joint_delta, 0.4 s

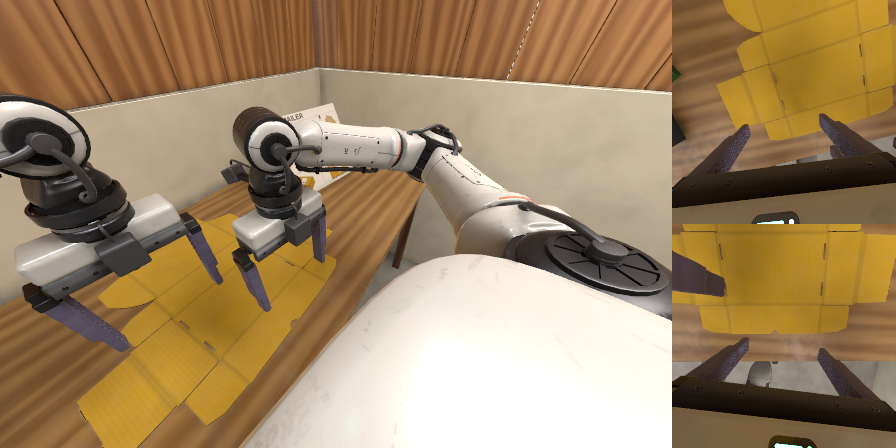R joints 83 55 -69 127 -84 105 -108, 350 -215 141, 0 0 -100, 0 -100 0, 128. L joints 105 4 -92 81 -75 91 -103, 437 -47 171, 0 0 -100, 0 -100 0, 128. Torso joints 313. Base. Head -50 40. Camera 124 -66 492, 49 -59 -65, -77 -64 0

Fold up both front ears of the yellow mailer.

R504498503497505504500500 L503499502496502504498500 T488 B500500500
